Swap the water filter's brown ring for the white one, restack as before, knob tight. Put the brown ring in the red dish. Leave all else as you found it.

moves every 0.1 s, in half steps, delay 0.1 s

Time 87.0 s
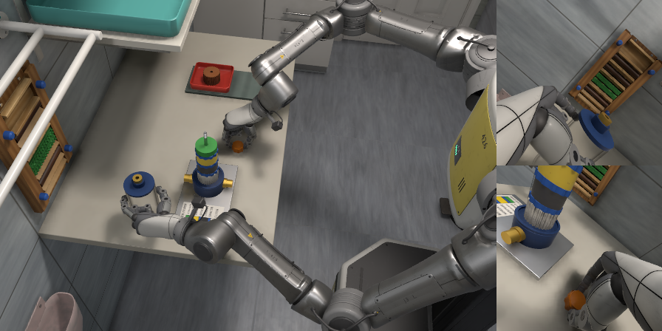C552 R497756470500600500400500502015t515529634i516572635m507548568r489546560e577685535 L440733408461523589592500540045t512491634i516409636m507451568r489453560e561747340

R502436499t500518495 L504432499t500479498
R502412499t500518495 L504408501t500479498e469464487
R502398499t500518495 L504394501t500479498e462456487
R504396499500500500500t500518495 L502390499t500479498e461452489
R502392499t500518495 L502390499t500479498e460448494
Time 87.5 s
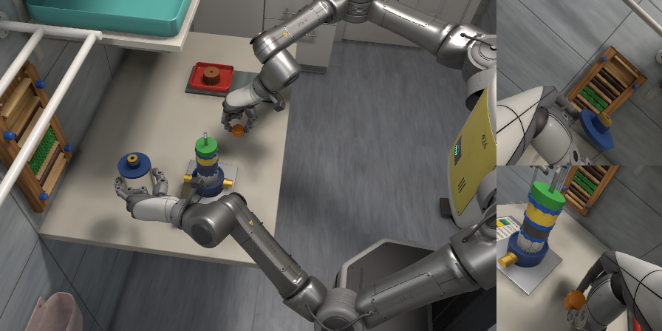C552 R497736470500600500400500502015t515529634i516572635m507548568r489546560e578675537 L440712408461523589592500540045t512491634i517409636m507451567r489453560e556740337

R502392499t500518495 L503390501t500479498e461446495
R502392499t500518495 L509390503t500479498e464448499
R502394499t500518495 L519392509501500502500t500479498e467452502
R502396499t500518495 L540404521t500479498
R502402499t500518495 L558420532t500479498
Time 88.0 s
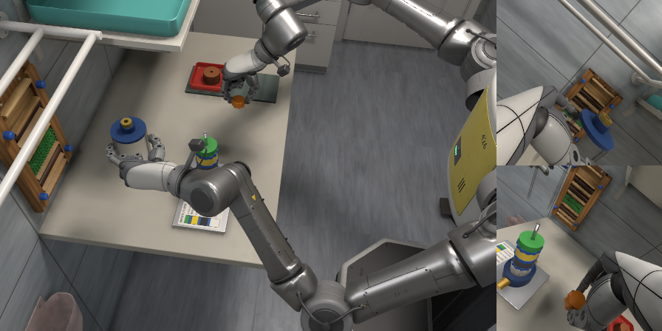C552 R496707470500600500400500502015t515529634i516572635m507548568r489546560e579661537 L442684409461522589591500540045t512491634i517409636m507451567r489453560e546727336

R502426499t499518495 L575442546503502501500t500479498
R502452499t499518495 L586464553t500479498
R502478499t499518495 L591484557t499479498e510524531
Rt499518495 L593496557503500501500t499479498e514528531
Rt499518495 L590502554t499479498
